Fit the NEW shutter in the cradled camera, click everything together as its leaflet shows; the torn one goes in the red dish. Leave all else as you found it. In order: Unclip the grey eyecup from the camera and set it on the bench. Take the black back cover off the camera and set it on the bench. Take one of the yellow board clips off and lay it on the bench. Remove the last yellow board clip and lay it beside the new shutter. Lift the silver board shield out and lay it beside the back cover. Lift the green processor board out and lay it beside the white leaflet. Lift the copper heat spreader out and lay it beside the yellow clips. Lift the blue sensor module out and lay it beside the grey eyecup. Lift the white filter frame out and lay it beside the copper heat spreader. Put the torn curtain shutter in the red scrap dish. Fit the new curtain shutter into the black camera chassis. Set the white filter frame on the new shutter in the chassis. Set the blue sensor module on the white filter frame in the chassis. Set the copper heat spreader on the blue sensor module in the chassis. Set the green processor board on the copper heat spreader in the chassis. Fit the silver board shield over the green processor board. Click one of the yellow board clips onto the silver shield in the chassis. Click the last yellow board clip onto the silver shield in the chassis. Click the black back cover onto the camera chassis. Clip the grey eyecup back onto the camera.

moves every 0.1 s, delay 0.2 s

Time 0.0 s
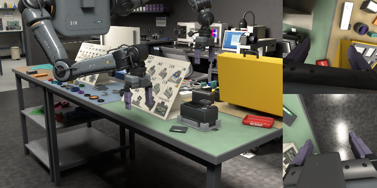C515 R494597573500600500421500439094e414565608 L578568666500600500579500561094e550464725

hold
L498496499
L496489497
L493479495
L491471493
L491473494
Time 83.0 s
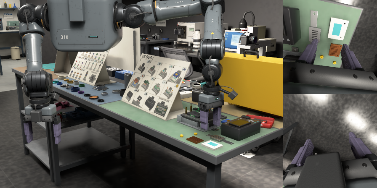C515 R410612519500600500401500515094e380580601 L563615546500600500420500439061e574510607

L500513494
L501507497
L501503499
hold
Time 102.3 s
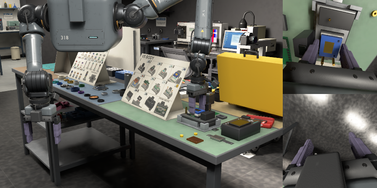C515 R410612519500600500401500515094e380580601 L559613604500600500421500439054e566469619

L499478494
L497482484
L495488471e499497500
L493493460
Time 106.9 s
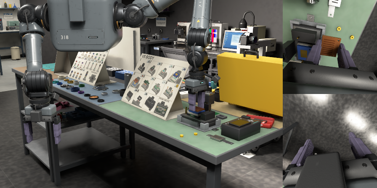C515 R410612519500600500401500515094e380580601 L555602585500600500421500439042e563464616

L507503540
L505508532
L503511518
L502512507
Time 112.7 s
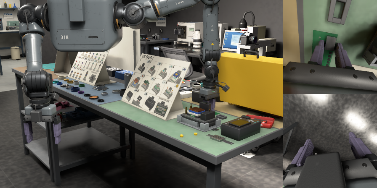C515 R410612519500600500401500515094e380580601 L580628638500600500421500438022e573484624

hold
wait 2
L500493500
L501484499
L503472495e490471507
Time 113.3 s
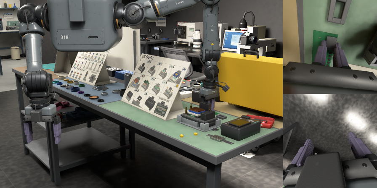C515 R410612519500600500401500515094e380580601 L580627638500600500421500439021e572483624

L504462488e484462508
L506460477
L507463468
L505469460
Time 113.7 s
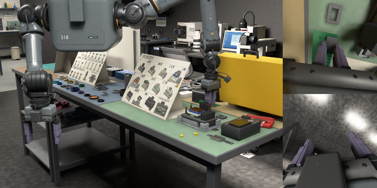C515 R410612519500600500401500515094e380580601 L582612633500600500421500439021e566468627

L500476456
L493484454500501500500
L486489453
L477495455
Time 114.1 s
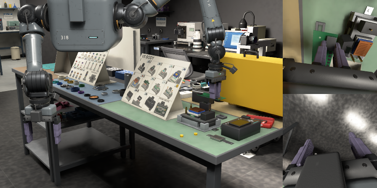C515 R410612519500600500401500515094e380580601 L580601611500600500421500439021e560459624

L470500459
L468505468
L472509476
L481511485
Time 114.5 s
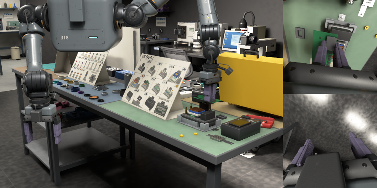C515 R410612519500600500401500515094e380580601 L569601597500600500421500439021e560459620

L490511493
L497509498
L500505499
L500502500
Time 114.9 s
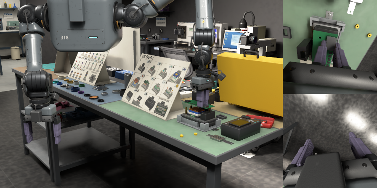C515 R410612519500600500401500515094e380580601 L563605593500600500421500439021e563464618

hold
hold
L500503500
L500506500
L500508500
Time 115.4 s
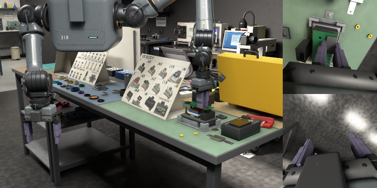C515 R410612519500600500401500515094e380580601 L563606593500600500421500439021e564465617

L500508500
L500506500
L500504500
hold
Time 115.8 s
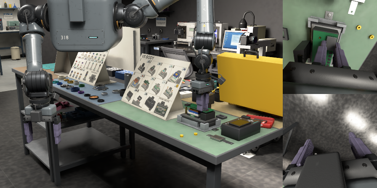C515 R410612519500600500401500515094e380580601 L563609593500600500421500439021e565468617

hold
L500500500
hold
L500500500500500500510
L500500500500500500508
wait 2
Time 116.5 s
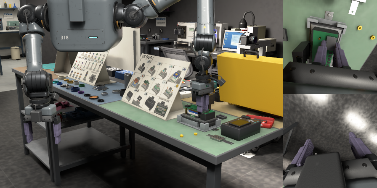C515 R410612519500600500401500515094e380580601 L563610593500600500421500439021e566468616

hold
hold
L500499500
L500493500
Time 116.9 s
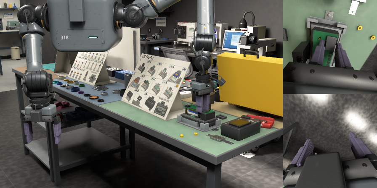C515 R410612519500600500401500515094e380580601 L563610593500600500421500439029e566468616

L500487499
L502484494
L504484487500500500514
L508489474
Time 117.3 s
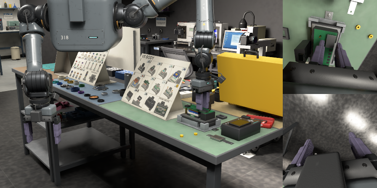C515 R410612519500600500401500515094e380580601 L563605592500600500421500439029e564464618

L512495460500500500519
L514503454
L515509453
L513518455500499500500
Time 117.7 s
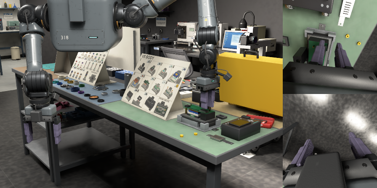C515 R410612519500600500401500515094e380580601 L568603576500600500421500439040e565468614

L512526460
L509532472500500500500
L505533483
L502526492
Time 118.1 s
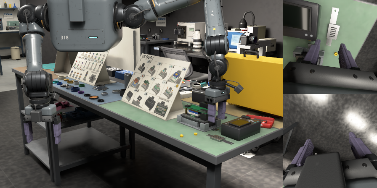C515 R410612519500600500401500515094e380580601 L572613559499600500421500439048e571486607

L501518497
L501510499
L500505500
hold
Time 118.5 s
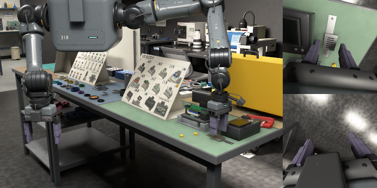C515 R410612519500600500401500515094e380580601 L573622557500600500421500439048e573496607

hold
hold
L500506500
L500511500
L499513500
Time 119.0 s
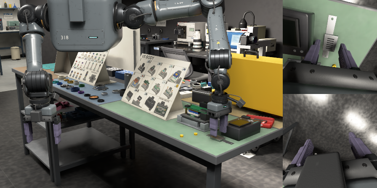C515 R410612519500600500401500515094e380580601 L573623557500600500421500439048e573498607

L500511500500500500460
L500507500500500500460
L500503500500500500460
L500501500
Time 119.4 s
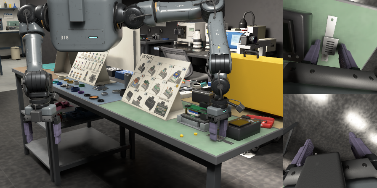C515 R410612519500600500401500515094e380580601 L573628557500600500421500439048e574503607

hold
L500500500500500500463
hold
hold
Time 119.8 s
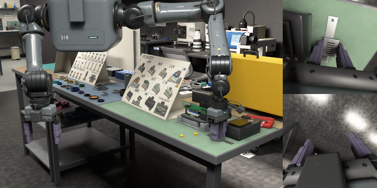C515 R410612519500600500401500515094e380580601 L573628557500600500421500439035e574503607

hold
L500493500
L500484500
L500470501
L499460505
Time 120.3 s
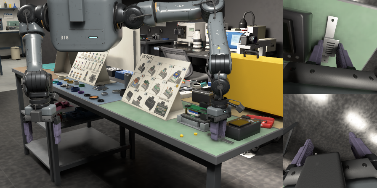C515 R410612519500600500401500515094e380580601 L573625557500600500421500439035e573499607

L497455513
L493458523
L490466534
L488474542
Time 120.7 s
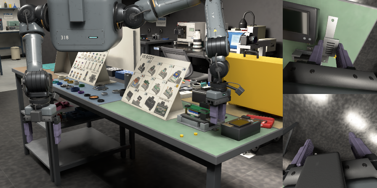C515 R410612519500600500401500515094e380580601 L571607563500600500421500439035e568477609

L487483546
L486491548
L486499549
L486504548500501500500
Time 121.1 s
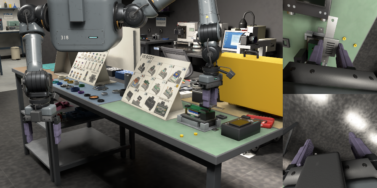C515 R410612519500600500401500515094e380580601 L566598583500600500421500439035e562462618

L488509543
L490513536
L494514523
L497513510
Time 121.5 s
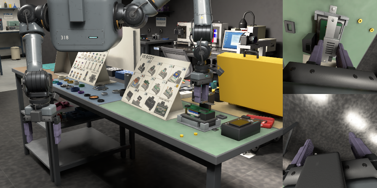C515 R410612519500600500401500515094e380580601 L561602602500600500421500439035e561459622

L499509503
L501505501
hold
hold
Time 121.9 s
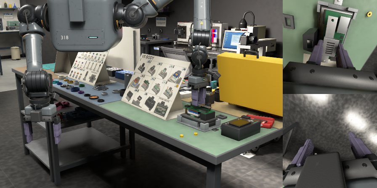C515 R410612519500600500401500515094e380580601 L561606604500600500421500439035e563463622

hold
L499502500
L499505500
L500507500
L500507500
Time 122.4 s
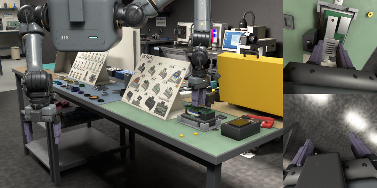C515 R410612519500600500401500515094e380580601 L561607604500600500421500439035e564464621

L499506500
L500503500
L500501499
hold
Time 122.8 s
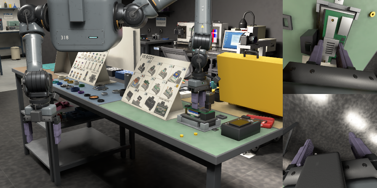C515 R410612519500600500401500515094e380580601 L561610604500600500421500439035e565466621

hold
L500501500500500500511
hold
hold
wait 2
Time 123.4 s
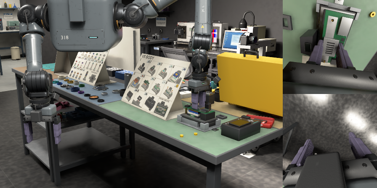C515 R410612519500600500401500515094e380580601 L561610604500600500421500439043e565466621

L500500500
L500498500
L500492500
L499486499
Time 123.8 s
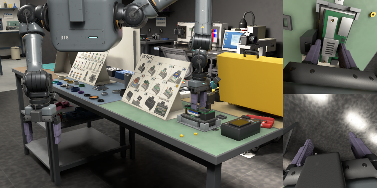C515 R410612519500600500401500515094e380580601 L561610604500600500421500439046e565466621

L496484492500496500500
L491486484500491500485
L484491471500483500500
L478497459500477500478
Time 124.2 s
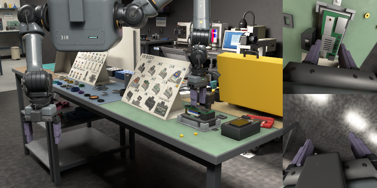C515 R410612519500600500401500515094e380580601 L559604601500600500425500434046e562461622

L475504453500474500500
L475510453500474500500
L475517455500475500500
L476523458500476500500
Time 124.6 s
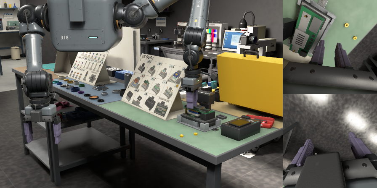C515 R410612519500600500401500515094e380580601 L548605582500600500454500411024e567471617

L481529466500480500500
L486532475500485500500
L492527486500492500500
L496519494499497500500
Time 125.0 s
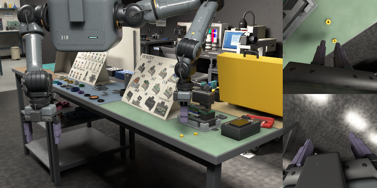C515 R410612519500600500401500515094e380580601 L539617567500600501482500402024e574497609

L500511498499499499500
L500506499
L500502499500500500500
L500501500
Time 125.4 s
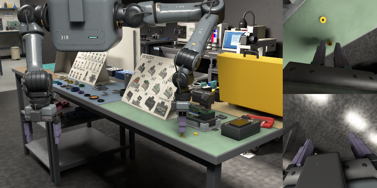C515 R410612519500600500401500515094e380580601 L538623565500600500486500401024e574504608

hold
hold
L500505500
L500510500
L499512501
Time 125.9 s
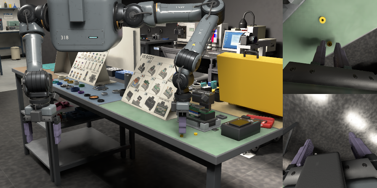C515 R410612519500600500401500515094e380580601 L538624565500600500486500401024e574505608

L500511501500500500476
L500507500
hold
hold
